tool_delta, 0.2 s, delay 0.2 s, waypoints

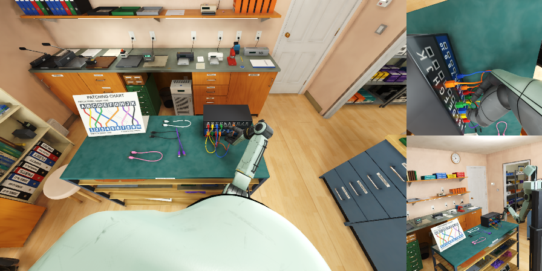R 147 669 565, -69 18 70, 0 97 -25, 9, tips 20 36 149, 21 76 150, 8 52 90, -13 48 79. Base. Head 30 52. Camera 1676, 0 79 62, 100 0 0

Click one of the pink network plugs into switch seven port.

R471461514501493486499t500500500i500500500m500500500r500500500 B500500500 E496500
